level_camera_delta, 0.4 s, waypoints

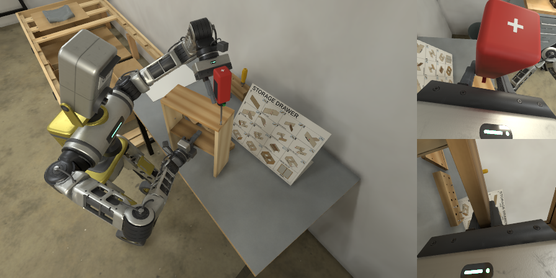R -44 826 639, 55 0 83, 0 -100 0, 15. L 39 512 545, 30 70 -65, -91 2 -41, 42. Base. Camera 1001, 0 80 60, 100 0 0

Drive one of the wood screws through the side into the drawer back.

R500499500499500500485 L501515499504501504490 B500500500
